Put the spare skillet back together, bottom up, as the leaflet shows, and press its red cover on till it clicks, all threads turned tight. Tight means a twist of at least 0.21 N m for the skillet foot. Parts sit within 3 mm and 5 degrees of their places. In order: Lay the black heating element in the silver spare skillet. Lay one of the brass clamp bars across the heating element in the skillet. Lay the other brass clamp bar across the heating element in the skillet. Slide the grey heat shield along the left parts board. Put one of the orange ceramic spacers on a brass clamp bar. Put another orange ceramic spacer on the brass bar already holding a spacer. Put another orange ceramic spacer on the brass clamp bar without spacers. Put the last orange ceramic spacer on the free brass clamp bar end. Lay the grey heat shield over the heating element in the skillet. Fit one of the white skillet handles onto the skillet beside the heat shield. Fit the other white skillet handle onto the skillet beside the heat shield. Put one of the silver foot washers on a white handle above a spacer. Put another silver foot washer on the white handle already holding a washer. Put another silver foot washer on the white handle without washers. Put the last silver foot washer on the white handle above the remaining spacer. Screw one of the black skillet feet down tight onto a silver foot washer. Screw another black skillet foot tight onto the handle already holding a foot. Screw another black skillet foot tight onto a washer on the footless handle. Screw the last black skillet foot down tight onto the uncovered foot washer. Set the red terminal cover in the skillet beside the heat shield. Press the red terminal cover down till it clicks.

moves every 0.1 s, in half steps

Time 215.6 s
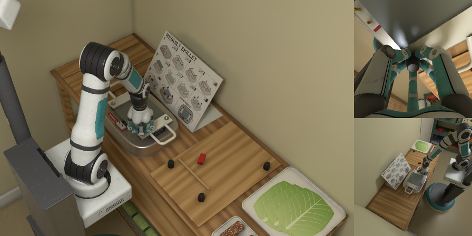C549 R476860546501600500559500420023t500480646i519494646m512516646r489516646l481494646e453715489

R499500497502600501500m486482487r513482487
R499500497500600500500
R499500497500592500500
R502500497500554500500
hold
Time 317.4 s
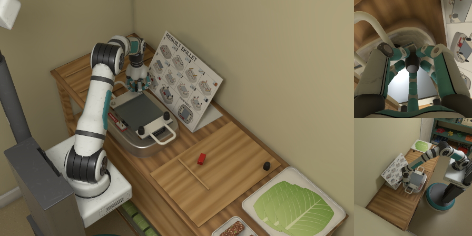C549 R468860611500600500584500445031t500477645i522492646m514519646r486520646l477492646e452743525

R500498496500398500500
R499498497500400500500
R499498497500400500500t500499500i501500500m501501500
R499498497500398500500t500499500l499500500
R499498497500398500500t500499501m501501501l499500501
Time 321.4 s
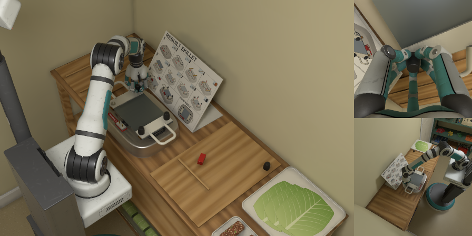C549 R468860610501600500429501570024t500481646i519493645m512516646r489516647l482494646e452743525

R501496498502602501500
R501496498503602499500
R501496498500602500500
R501496498500600500500
R501496498502600501500
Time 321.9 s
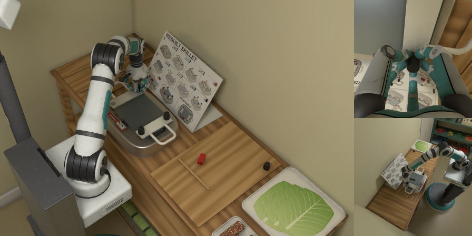C549 R468860610500600499518501598024t500480646i519493645m512516646r489516647l482494646e452744525

R501496498503602499500
R501496498501602498500i479509487m483480485r513477484l523507486
R501496498500602500500
R501498498502602501500
R499498497503602499500
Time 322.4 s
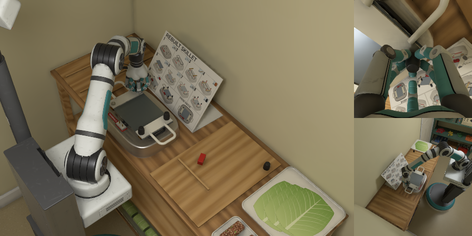C549 R468860611500600500592500540024t500480646i519494645m511516646r488516647l481493646e452744525

R500498496501602498500
R499498497500602500500
R499498497500602500500
R500498496501602498500
R499498497501602498500
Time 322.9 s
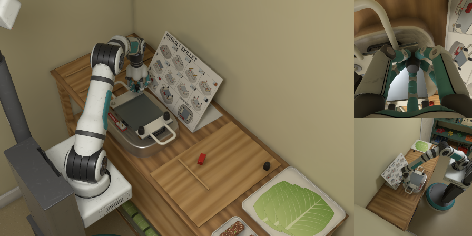C549 R468860611500600500584500446024t500480646i519494645m511516646r488516647l481493646e452744525

R499498497502602501500
R499498497502602501500t500510495i487505493m490487491r509486491l515505492
R499498497500602500500t500502499i498501499m498498499r502497499l503501499
R499498497500586500500t500499500i501500500m500501500r499500500l499500500
R499498497501546498500
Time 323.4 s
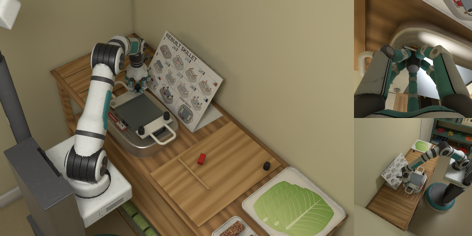C549 R468860611500600500507500400027t500479646i520493646m512518647r487517647l480493647e452743525

Rt500499499m500500499r499500499
Ri501500499m500500499l500499499
Rt500497499i502499499m501502499r498501499l498499499
R499498497500484500500t500498501i503499500l497498500
R499498497500442500500t500499501i502499500r498501500l498499500
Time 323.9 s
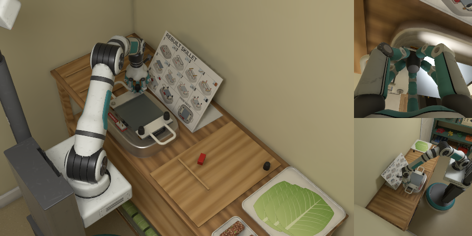C549 R468861611501600500513500401032t500476646i523492645m513520646r485519646l477492646e451743525

R500496496500408500500m501501500r499502500
R500496496500398500500t500499500i500500501l499500500
R501498498500398500500i501500501
R501498498498396499500r501501500
R499498497498396499500
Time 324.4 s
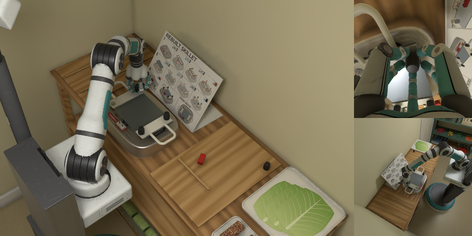C549 R468861611501600500589499455034t500475646i524492646m514520646r485520646l476492646e452744525

R499498497500396500500
R500498496500396500500
R500496496500396500500
R499496497500396500500
R499498497500398500500
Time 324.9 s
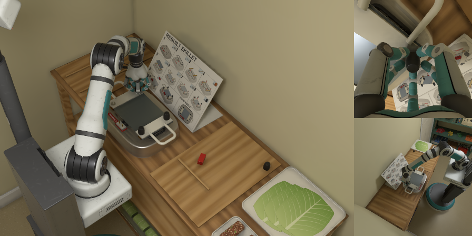C549 R468860611501600500586499551034t500475646i524492646m514520646r485521646l476492646e451743525

R499498497500398500500
R499498497500396500500
R499498497498396499500
R500498496498396499500
R499496497500396500500
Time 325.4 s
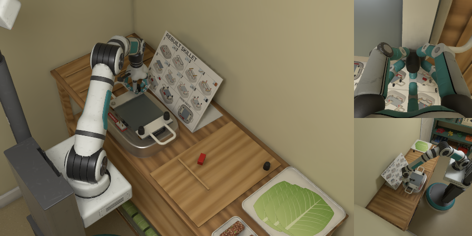C549 R468861610501600500504500600034t500475646i524492646m514520646r485521646l476492646e451743525

R501496498500396500500
R499498497500398500500
R499498497500398500500
R499496497500396500500
R500496496500396500500
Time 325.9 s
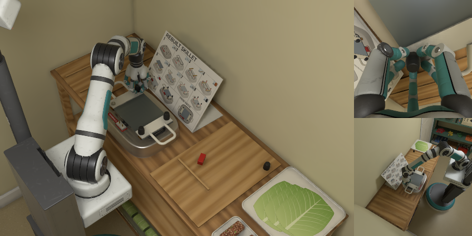C549 R468860611500600500418500558034t500475646i524492646m514520646r485521646l476492646e452743525

R500498496500396500500
R499498497500396500500t500502500i499501500m500499500r501498500l501501500
R499498497500396500500t500504500i496501500m498497500r502496500l504502500
R499498497501406498500
R501498498501446498500t500504500i496501500m498497500r503496500l504501500
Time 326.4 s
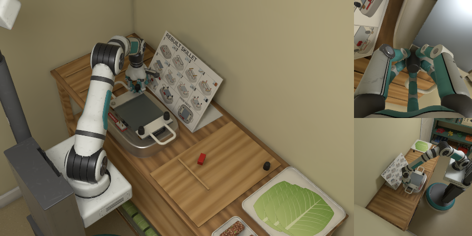C549 R468861611500600500405500470028t500478646i521493646m513518646r487518647l479493646e452743525

R499496497500484500500t500499500i496501500m498496500r503496500l504501500
R499498497500498500500t500501500i499500500m500499500r501500500l500501500
Rt500507497i490503495m494492495r507492495l509504495
R499498497500510500500t500514493i481506489m489484489r512484488l518507489
R500498496500548500500t500518490i475508484m485479484r516479483l524508484
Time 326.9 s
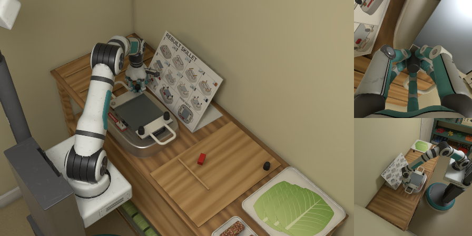C549 R468861611500600500404500471025t500480646i520493646m512517646r488516646l481494646e452744525

R500498496500586500500i477508485r515480484l523507485
R500498496500602500500r514480485
R500498496502604501500m486481486
R500500496502604501500
R499500497500604500500
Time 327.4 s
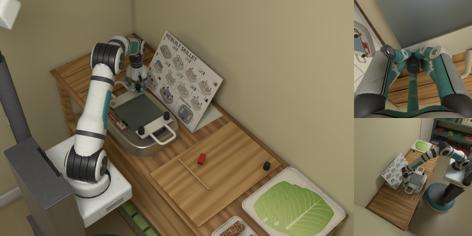C549 R468861610500600500419500558024t500480646i519494646m512516646r488516646l481494645e452743525

R499500497500604500500
R499500497500602500500
R499500497500602500500
R499500497500604500500m485482486l522506486
R498500496502604501500
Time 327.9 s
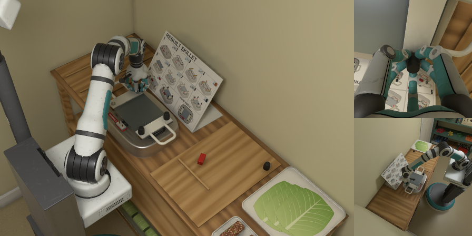C549 R468861610500600500514500599024t500480646i519494646m512516645r488516646l481494645e452744525

R498500496502604501500
R499500497500604500500
R499500497500604500500
R499500497501604498500
R499500497501604498500
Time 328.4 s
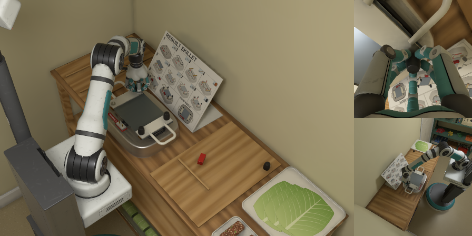C549 R468861610501600500591499542024t500481646i519494646m512516645r489516646l481494645e452744525

R499500497502604501500
R499500497502604501500i478509486m483483486l522505487
R499500497500604500500
R498500499500604500500
R498500499501604498500i479511486m481485486r511479486l522502487
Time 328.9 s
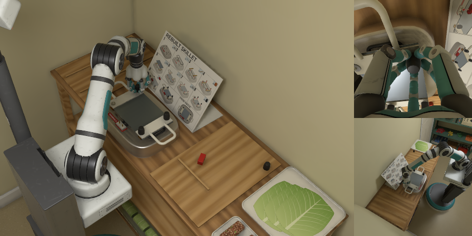C549 R468861610500600500585500447024t500481645i518492646m514515646r491517646l481497645e452744525

R501500498503596499500
R501500498502558501500i479513486m480485486r509477486l523499488
R501498498500520500500
Ri480514486m479485486r508476486l523498488
hold
Rt500512493i484509490m485488490r507484490l516500491
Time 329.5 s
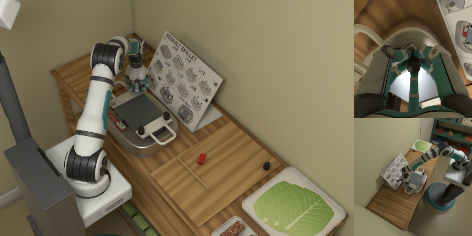C549 R468861610500600500562500422024t500481646i519492646m514516646r491518646l482497645e452744525

Rt500503499i495503498m495497498r502495498l505500498
R501500498t500499500i500500501m500501500r500501500l499500500
Ri501500500r499500500
Rt500499500m500501500r499500500l500499500
Ri501500499l500499499
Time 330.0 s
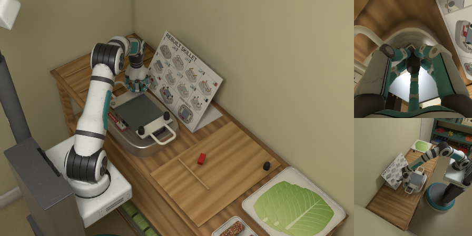C549 R468861611500600500561500421028t500478646i520491646m515517646r490520646l479497646e452744525

Rt500497499i503500499m502503499r498502499l498498499
Rt500493500i506499500m503506500r494505500l494496500
Rt500492500i506500501r494505500l493494501
Rt500495501i505500501m501504501r495503501l495496501
R499492497t500499501l498498501
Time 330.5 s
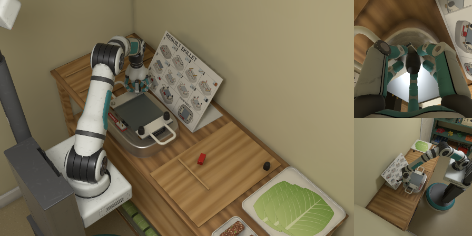C549 R468861611500600500561500421042t500471646i526490646m518523646r484524646l473491646e452744525

R499480497
R500464496
R507448492500496500500
R518444485500492500500
R544462470500482500500
